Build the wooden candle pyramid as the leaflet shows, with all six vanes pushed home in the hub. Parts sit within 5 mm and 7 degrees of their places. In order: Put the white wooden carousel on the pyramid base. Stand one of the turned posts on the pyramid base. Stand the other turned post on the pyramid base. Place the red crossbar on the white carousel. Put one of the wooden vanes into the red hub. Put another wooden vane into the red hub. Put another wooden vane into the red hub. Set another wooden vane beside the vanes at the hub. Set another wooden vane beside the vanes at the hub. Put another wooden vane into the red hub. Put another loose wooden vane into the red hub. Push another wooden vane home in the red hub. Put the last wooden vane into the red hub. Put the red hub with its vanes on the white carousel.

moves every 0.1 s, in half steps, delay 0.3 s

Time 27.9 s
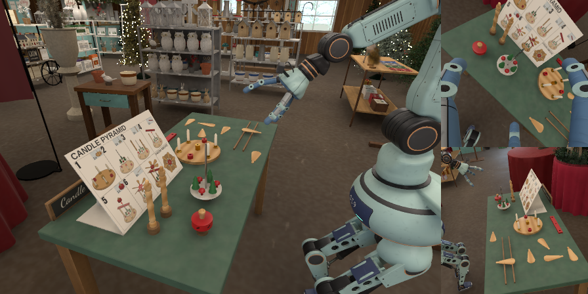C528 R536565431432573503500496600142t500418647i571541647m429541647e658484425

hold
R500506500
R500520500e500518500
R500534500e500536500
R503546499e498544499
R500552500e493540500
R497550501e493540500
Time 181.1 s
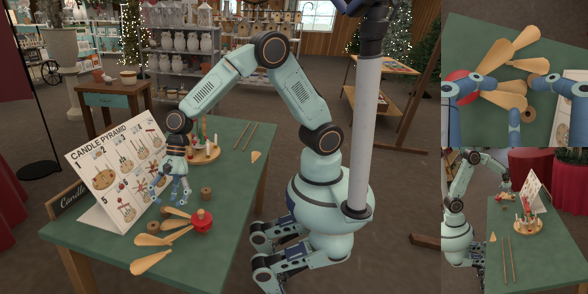C528 R465631401489587452417518553053t500465636i530517636m470517636e538522448

R528500605504524512500
R529498604503524509500
R531498605504522508500t500501500
R532500603504522505500
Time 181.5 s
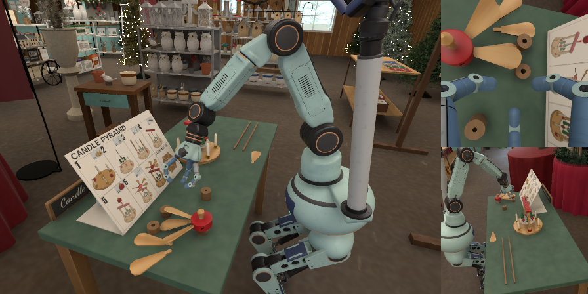C528 R470630424470585458427507567054t500465636i530517636m470517636e549515455

R535500603503522502500
R536500601504520501500
R538498602504520501500
R539498600504522501500
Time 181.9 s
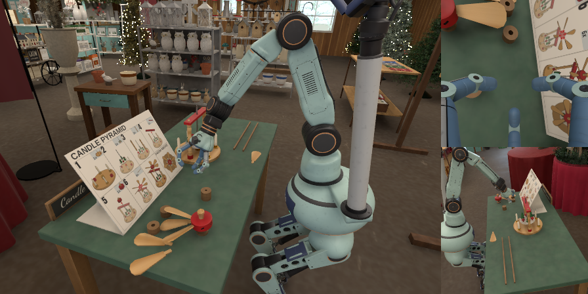C528 R475630445459584465437502578053t500465636i530517636m470517636e557511459

R542500600506522499500
R544500599506522499500
R547498599506522499500
R548500597506522499500
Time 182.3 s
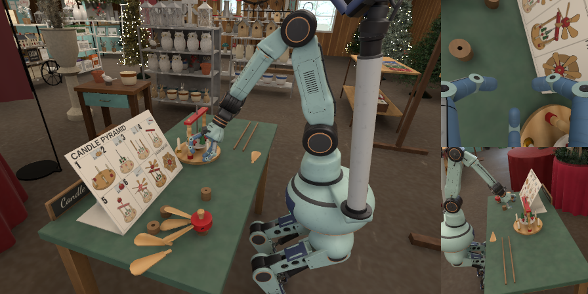C528 R484629470452584475452499588053t500465636i530517636m470517636e562509462

R549502595507522497500
R551504594506522494500
R552506595505522489500
R552508592504520483500
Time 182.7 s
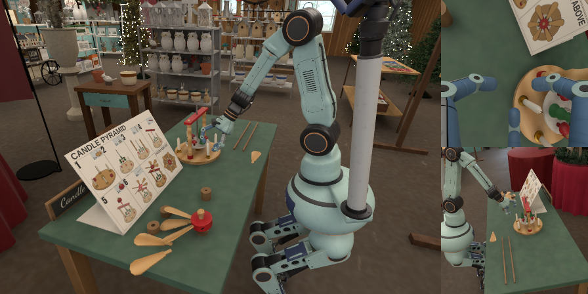C528 R494629492448584486467496594053t500465636i530517636m470517636e565508464

R553512593502520479500
R556516593501520477500
R557518591502520472500
R557520588499520468500
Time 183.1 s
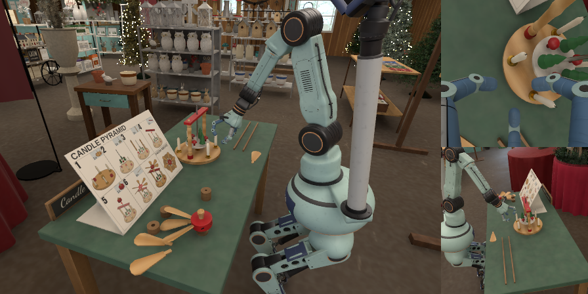C528 R504630510452587495480495598053t500465636i530517636m470517636e565509468

R557522588499520466500
R556524585497520465500
R554522577497518469500
R550520569497518472500
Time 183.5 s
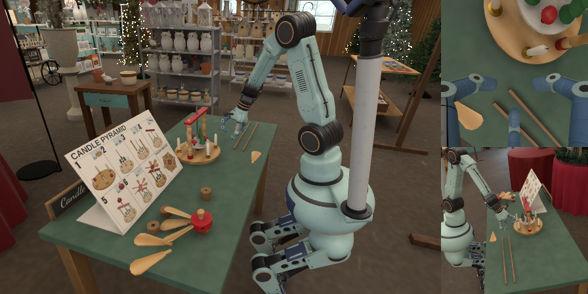C528 R518634532470595501496497600053t500465636i530517636m470517636e562511477

R538522552498512477500
R522528532498508484500
R509530516
R503532507
